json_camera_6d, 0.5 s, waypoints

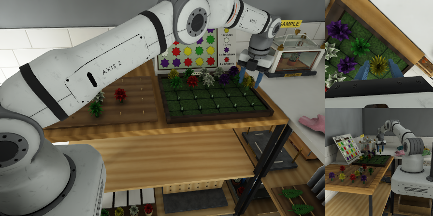R 345 -103 804, 4 74 68, 79 39 -47, 52. Base. Camera 499, 2 -78 -62
{"arm": {"position": [0.345, -0.103, 0.804], "rotation": [0.613, -0.552, 0.565, 0.789, 0.391, -0.474], "gripper": 0.052}, "base": [0.000, 0.000, 0.000]}

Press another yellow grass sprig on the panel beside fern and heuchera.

{"arm": {"position": [0.345, -0.075, 0.827], "rotation": [0.614, -0.551, 0.565, 0.788, 0.393, -0.474], "gripper": 0.040}, "base": [0.000, 0.000, 0.001]}
